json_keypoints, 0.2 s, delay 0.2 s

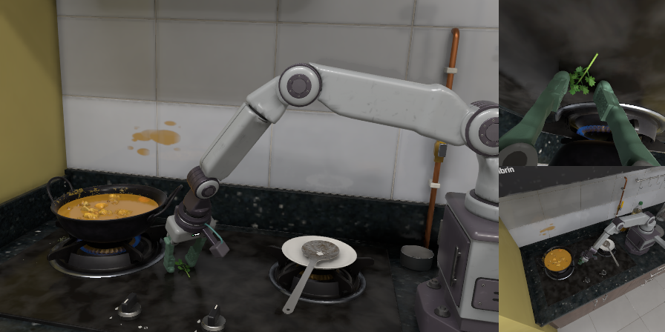R 574 -55 937, 31 -31 -90, 68 73 -1, 32. Camera 271 777 1373, 19 -95 -25, -98 -21 4
{"arm": {"points": [536.7, -17.8, 1044.7, 555.7, -73.6, 937.0, 591.5, -35.5, 936.3]}}

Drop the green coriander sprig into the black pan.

{"arm": {"points": [526.1, -27.9, 1040.7, 552.0, -76.8, 932.7, 576.2, -51.0, 932.7]}}
